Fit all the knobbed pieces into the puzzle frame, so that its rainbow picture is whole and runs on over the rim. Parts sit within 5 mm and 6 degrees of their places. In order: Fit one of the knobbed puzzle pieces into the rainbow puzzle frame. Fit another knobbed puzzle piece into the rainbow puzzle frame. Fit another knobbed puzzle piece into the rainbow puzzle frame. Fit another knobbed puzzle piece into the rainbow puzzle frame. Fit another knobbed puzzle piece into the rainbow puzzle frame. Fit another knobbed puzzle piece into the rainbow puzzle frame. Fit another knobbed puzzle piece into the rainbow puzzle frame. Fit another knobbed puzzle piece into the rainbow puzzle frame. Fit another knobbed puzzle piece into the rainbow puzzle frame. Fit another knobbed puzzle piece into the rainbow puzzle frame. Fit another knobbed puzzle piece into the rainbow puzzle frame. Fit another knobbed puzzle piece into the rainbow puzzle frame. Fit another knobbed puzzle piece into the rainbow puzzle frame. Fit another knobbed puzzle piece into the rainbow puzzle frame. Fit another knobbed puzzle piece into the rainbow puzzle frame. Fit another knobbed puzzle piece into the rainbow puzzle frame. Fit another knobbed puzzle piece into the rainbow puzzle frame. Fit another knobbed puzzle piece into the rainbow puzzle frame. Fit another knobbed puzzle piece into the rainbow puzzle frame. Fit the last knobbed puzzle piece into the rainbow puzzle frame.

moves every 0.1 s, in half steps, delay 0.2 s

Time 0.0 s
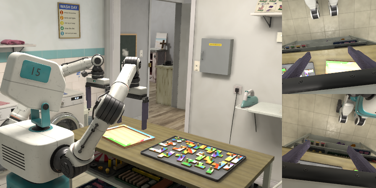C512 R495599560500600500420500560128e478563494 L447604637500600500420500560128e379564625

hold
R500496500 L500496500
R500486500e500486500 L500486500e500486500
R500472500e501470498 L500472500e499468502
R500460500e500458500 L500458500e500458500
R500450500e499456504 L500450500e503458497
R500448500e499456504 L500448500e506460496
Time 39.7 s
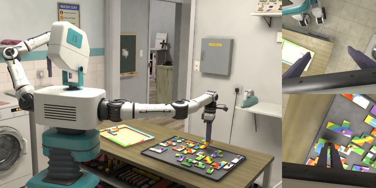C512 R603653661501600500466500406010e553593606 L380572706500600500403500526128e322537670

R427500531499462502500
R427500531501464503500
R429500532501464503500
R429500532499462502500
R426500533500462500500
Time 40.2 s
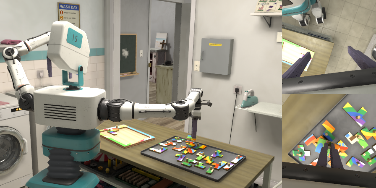C512 R583652670500600500501500400010e553592601 L380572706500600500403500526128e322537670

R427500531500464500500
R429500532501464503500
R429500532501462503500
R429500532499462502500
R427500531500464500500
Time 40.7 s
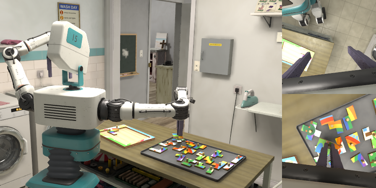C512 R563652678500600500536500407010e553593604 L380572706500600500403500526128e322537670

R427500531500464500500e496494531
R429500532500462500500e495492533
R429500532499462502500e495492535
R429500532499464502500e493496538
R429498532501464503500
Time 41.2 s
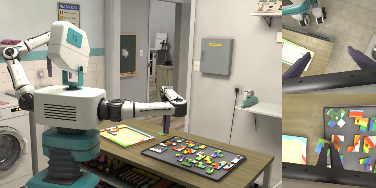C512 R543652687501600500567499426010e552592612 L379572706500600500403500526128e322537670

R429498532502464501500
R427500531500462500500
R427500531500462500500
R429500532500464500500
R429500532499464502500
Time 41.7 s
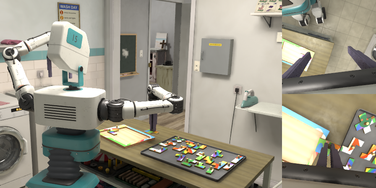C512 R523652696500600500589500454010e549591624 L380572706500600500403500526128e322537670

R429500532501462503500
R429500532502462501500
R427500531500464500500
R427500531500464500500
R429500532502464501500
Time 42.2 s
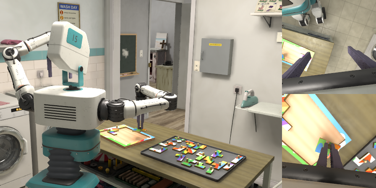C512 R503652704500600500599500488010e543591639 L380572706500600500403500526128e322537670

R429500532502464501500e459494553
R429500532500462500500e455494553
R429500532500462500500e455496549
R429500532502464501500e454496544
R429500532502464501500
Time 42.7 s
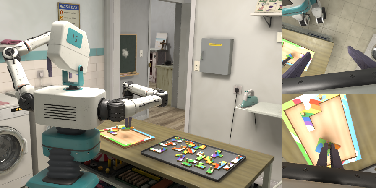C512 R483652713501600499597500524010e532590654 L380572706500600500403500526128e322537670

R427500531502462501500
R427500531500462500500
R429500532500464500500
R429500532501464503500
R429504532501464503500
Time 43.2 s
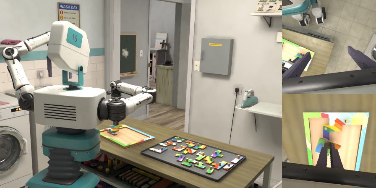C512 R463652722501600499582500557010e517590667 L380572706500600500403500526128e322537670

R435510528502466501500
R445516523503472499500
R463522517500480500500
R478524511500488500500
R490516504
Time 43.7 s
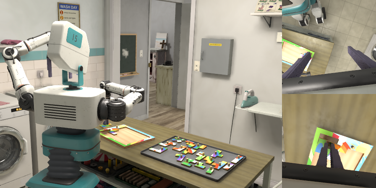C512 R446655729500600500562500579010e500590675 L379572706500600500403500526128e322537670

hold
hold
hold
R503518499
R503534497500498500500
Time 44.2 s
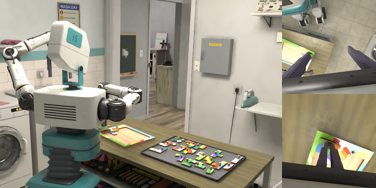C512 R444658730500600500559500581010e496592676 L380572706500600500403500526128e322537670

R503532497
R503522499
R500516500
R500514500
R500508500
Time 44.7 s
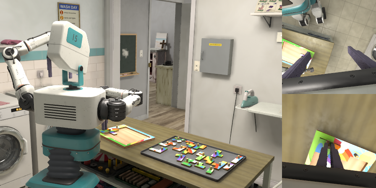C512 R445664730500600500558500581010e497595676 L380572706500600500403500526128e322537670

hold
hold
R500500500500500500516
hold
hold
hold
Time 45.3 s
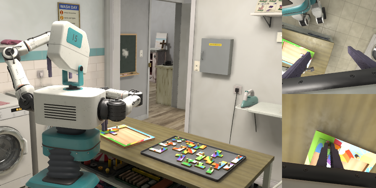C512 R445666730500600500558500581010e497596676 L380572706500600500403500526128e322537670

R501486498
R501462496
R521452485500502500500
R554456461500506500500
R579470443500508500500
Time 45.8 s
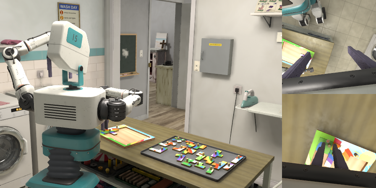C512 R445662729500600500558500581026e498594676 L380572706500600500403500526128e322537670

R586484436498508499500
R587494434497508501500
R589500434497510501500
R590502433498510499500
R588502432498508499500
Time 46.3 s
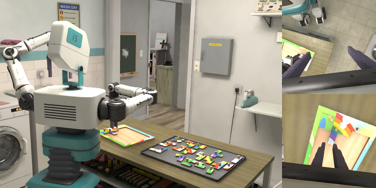C512 R465655715500600501563499577026e520591664 L379572706500600500403500526128e322537670

R587502434498508499500
R589502434498508499500
R589500434498508499500
R589500434498508499500
R587502434498508499500
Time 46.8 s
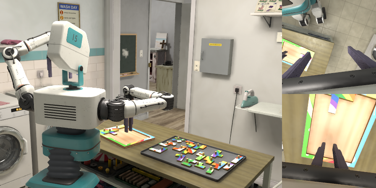C512 R489655697500600501570499572026e541592642 L380572706500600500403500526128e322537670

R586502436498508499500
R586500436498508499500
R587500434498510499500
R589500434498510499500
R588500436498508499500
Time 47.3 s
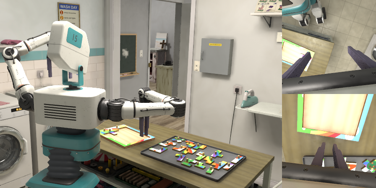C512 R513655679500600501575500566026e552593614 L380572706500600500403500526128e322537670

R588500436498508499500
R586502436500508500500
R586502436500508500500
R588500436498508499500e483502429
R588500436498508499500e482506439
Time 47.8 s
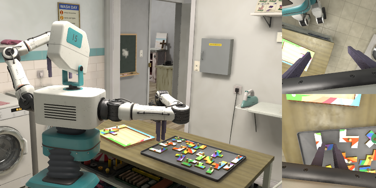C512 R538655661500600500580500560026e551593587 L380572706500600500403500526128e322537670

R588500436499510497500e482506443
R587500434499510497500e483502452
R587500434500508500500e482500458
R588500436500508500500e486500466
R588502436499508497500e489500474
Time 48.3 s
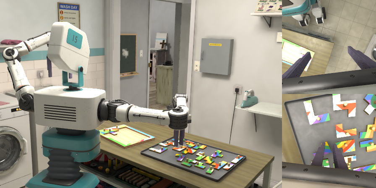C512 R562655643500600500585500553026e546594570 L380572706500600500403500526128e322537670

R586502436499508497500e491500484
R586500436498508499500e495500491
R589500434498510499500e499500497
R588504436501510498500e503500503
R582508440501508498500e506500511
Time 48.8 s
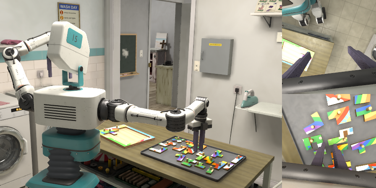C512 R586656625499600500589501546026e543594564 L379572706500600500403500526128e322537670

R573514447499506497500e509500515
R557520460499504497500e509500516
R536524476e508500512
R518520488499502497500e504500506
hold
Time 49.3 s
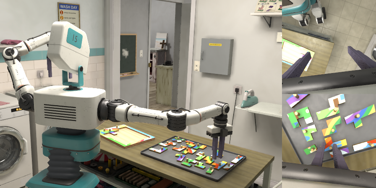C512 R607659609499600501592501540026e545594567 L380572706500600500403500526128e322537670

hold
hold
hold
R502516501
R503530499
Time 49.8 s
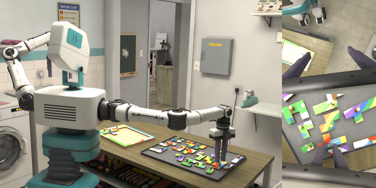C512 R609661608500600500592500539026e545594568 L379572706500600500403500526128e322537670

R500528500
R500516500
hold
hold
R500500500500500500474
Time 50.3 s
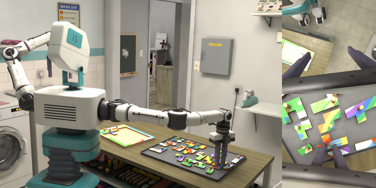C512 R609666608500600500592500539026e545594568 L380572706500600500403500526128e322537670

hold
hold
hold
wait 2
R500496500
R500476500
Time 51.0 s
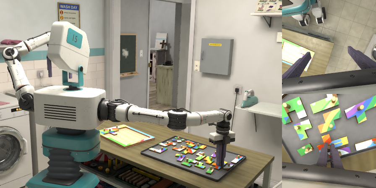C512 R609667608500600500592500539010e545594568 L380572706500600500403500526128e322537670

R497454503
R478442523500494500500
R458442546499486502500
R442460563499480502500e502504501
R434480573500478500500e503504503
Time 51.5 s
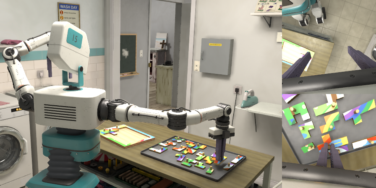C512 R607658610501600501591499541010e545594567 L380572706500600500403500526128e322537670

R431492576500476500500e506502507
R430498577501476503500e509500515
R429502579501476503500e511500522
R429500579501476503500e512500529
R430500577499478502500
